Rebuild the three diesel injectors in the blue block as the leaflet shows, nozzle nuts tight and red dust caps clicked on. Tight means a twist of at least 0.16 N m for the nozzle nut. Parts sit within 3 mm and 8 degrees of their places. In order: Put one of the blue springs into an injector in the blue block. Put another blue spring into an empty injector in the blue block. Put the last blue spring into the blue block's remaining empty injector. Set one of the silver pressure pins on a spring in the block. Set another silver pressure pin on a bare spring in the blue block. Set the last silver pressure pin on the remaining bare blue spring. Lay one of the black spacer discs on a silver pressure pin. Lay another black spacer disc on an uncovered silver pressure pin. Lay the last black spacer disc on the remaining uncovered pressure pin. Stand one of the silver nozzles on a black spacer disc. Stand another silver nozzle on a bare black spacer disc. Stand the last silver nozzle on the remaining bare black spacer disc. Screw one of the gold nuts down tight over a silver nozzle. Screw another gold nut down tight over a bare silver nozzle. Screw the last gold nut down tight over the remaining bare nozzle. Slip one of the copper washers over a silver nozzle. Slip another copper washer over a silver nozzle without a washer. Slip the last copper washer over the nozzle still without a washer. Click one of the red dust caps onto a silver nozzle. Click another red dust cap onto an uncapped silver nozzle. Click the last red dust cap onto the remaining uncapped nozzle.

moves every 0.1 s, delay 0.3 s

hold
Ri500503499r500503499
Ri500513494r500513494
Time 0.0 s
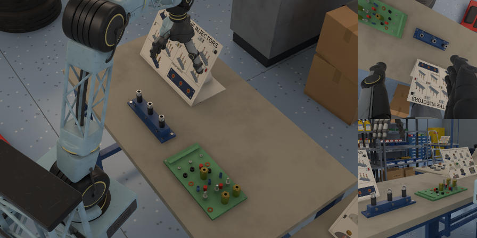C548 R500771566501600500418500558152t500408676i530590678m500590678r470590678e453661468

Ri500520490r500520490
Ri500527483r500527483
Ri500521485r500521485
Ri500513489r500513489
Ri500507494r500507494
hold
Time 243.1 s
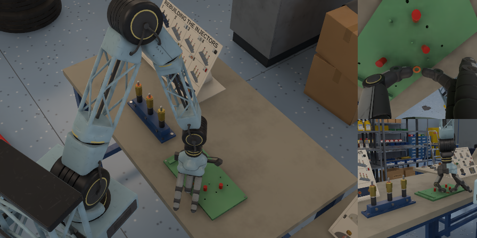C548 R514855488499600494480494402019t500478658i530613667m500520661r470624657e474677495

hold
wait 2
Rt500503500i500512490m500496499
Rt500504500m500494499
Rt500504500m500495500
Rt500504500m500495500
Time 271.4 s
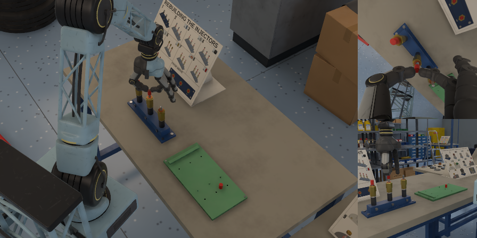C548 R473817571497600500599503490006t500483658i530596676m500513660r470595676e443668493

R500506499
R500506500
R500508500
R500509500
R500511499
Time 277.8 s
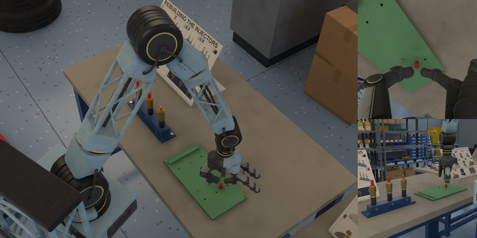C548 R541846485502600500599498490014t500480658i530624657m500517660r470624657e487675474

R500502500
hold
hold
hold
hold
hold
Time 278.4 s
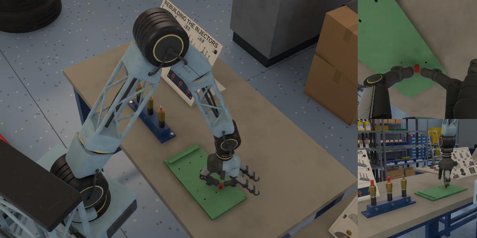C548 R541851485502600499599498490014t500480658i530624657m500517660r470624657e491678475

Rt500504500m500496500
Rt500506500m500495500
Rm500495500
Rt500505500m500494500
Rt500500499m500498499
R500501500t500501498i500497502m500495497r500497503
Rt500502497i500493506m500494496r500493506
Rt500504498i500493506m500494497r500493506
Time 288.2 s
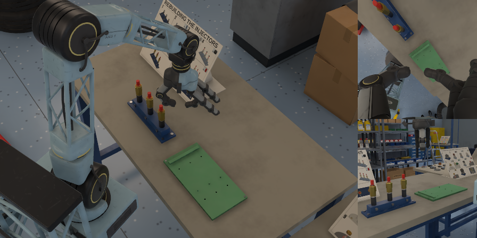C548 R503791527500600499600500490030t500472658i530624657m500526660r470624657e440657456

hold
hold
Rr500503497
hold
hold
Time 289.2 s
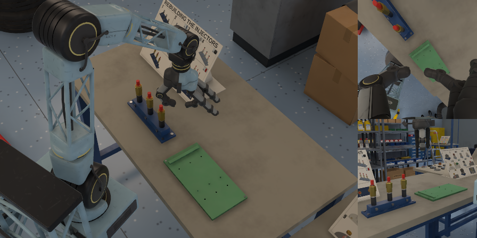C548 R503791527500600499600500490030t500472658i530624657m500526660r470623659e440657456

done
